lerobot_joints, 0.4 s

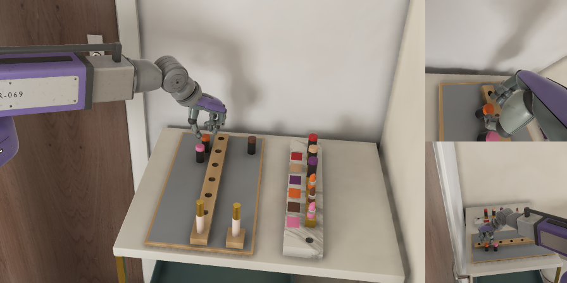R joints -52 80 74 6 -43 -10, 428 535 889, 0 0 -100, 51 86 0, 28, tips 15 26 122, 23 69 123, 6 69 122, -8 32 78, -18 32 70. Torso joints 690. Base. Camera 874 -530 1619, -31 77 -55, 93 37 0
{"j1.pos": -52.2, "j2.pos": 79.7, "j3.pos": 74.0, "j4.pos": 6.1, "j5.pos": -43.1, "j6.pos": -10.1, "grip.pos": 30, "thumb_x.pos": 15.5, "thumb_y.pos": 26.0, "thumb_z.pos": 121.7, "index_x.pos": 23.5, "index_y.pos": 69.1, "index_z.pos": 122.9, "middle_x.pos": 6.3, "middle_y.pos": 69.0, "middle_z.pos": 122.5, "ring_x.pos": -8.3, "ring_y.pos": 31.8, "ring_z.pos": 78.1, "little_x.pos": -18.2, "little_y.pos": 32.2, "little_z.pos": 70.4, "t1.pos": 690.1, "forward.pos": 0.0, "left.pos": 0.0, "turn_left.pos": 0.0}

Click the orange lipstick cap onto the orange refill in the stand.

{"j1.pos": -52.2, "j2.pos": 78.0, "j3.pos": 76.8, "j4.pos": 6.3, "j5.pos": -41.4, "j6.pos": -10.4, "grip.pos": 18, "thumb_x.pos": 15.0, "thumb_y.pos": 30.9, "thumb_z.pos": 121.7, "index_x.pos": 23.5, "index_y.pos": 61.5, "index_z.pos": 122.4, "middle_x.pos": 6.3, "middle_y.pos": 62.3, "middle_z.pos": 122.5, "ring_x.pos": -8.3, "ring_y.pos": 31.7, "ring_z.pos": 77.5, "little_x.pos": -17.5, "little_y.pos": 32.5, "little_z.pos": 70.8, "t1.pos": 690.1, "forward.pos": -0.1, "left.pos": 0.0, "turn_left.pos": 0.0}
